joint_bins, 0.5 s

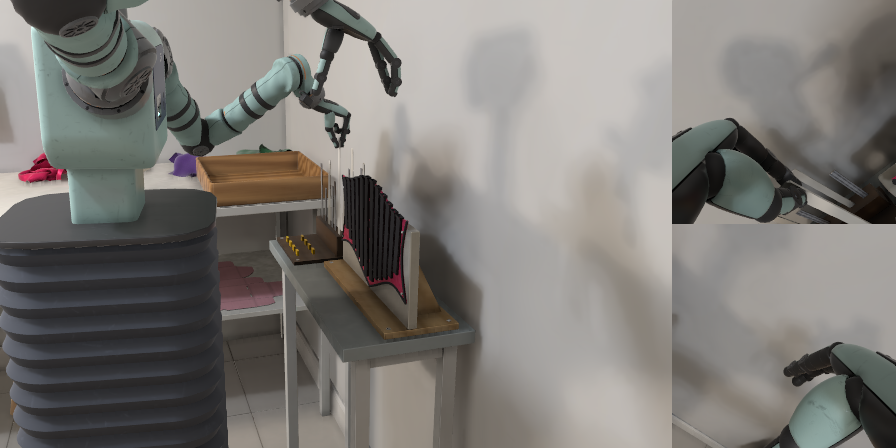R joints 133 113 -108 133 -114 85 -159, 359 -334 483, 0 0 -100, 100 0 0, 81, tips 13 -10 103, 18 89 104, 3 90 105. L joints 14 44 4 123 65 -113 71, 446 368 279, 9 2 -100, -96 -25 -9, 0, tips 13 -32 104, 14 -43 105, 5 -37 58. Torso joints 362. Base. Camera 201 -1249 581, 14 95 -29, 99 -15 0

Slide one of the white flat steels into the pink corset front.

128 128 128 128 128 128 128 255 128 128 128 128 128 128 128 128 128 185 174 126 130 225 60 199 0 128 128 128 128 128 128 128 128 128 128 128 128 128
